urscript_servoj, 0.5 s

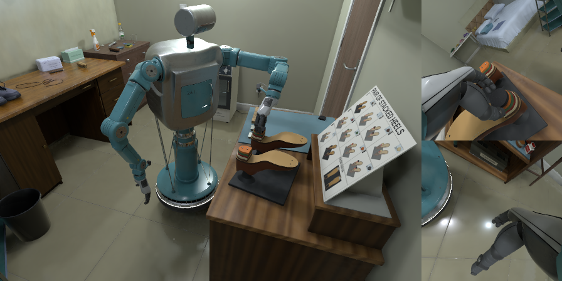R joints 31 51 -117 77 -15 -32 113, 108 -384 426, -49 -14 -86, 86 4 -50, 96, tips 15 -12 123, 21 106 124, 4 106 125. L joints 97 33 -83 91 94 -57 -12, 560 59 924, 0 -1 -100, -37 93 -1, 47, tips 15 -15 125, 23 -77 126, 7 -77 125. Torso joints 220. Base. Camera 1152 -711 1476, -65 52 -55, 62 78 1
servoj([0.5363, 0.8837, -2.0340, 1.3475, -0.2547, -0.5542, 1.9743]) # right
rq_move(0) # right
set_thumb([0.015, -0.012, 0.123]) # right
set_index([0.021, 0.106, 0.124]) # right
set_middle([0.004, 0.106, 0.125]) # right
servoj([1.6926, 0.5811, -1.4477, 1.5922, 1.6344, -1.0029, -0.2172]) # left
rq_move(130) # left
set_thumb([0.015, -0.015, 0.125]) # left
set_index([0.023, -0.077, 0.126]) # left
set_middle([0.007, -0.077, 0.125]) # left
set_torso([0.220])
set_base([0.000, 0.000, 0.0000])

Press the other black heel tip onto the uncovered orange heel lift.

servoj([0.5320, 0.8760, -2.0329, 1.3339, -0.2551, -0.5483, 1.9774]) # right
servoj([1.7500, 0.5757, -1.4260, 1.5854, 1.6784, -1.0556, -0.2060]) # left
rq_move(134) # left
set_thumb([0.015, -0.016, 0.125]) # left
set_index([0.024, -0.077, 0.126]) # left
set_torso([0.222])
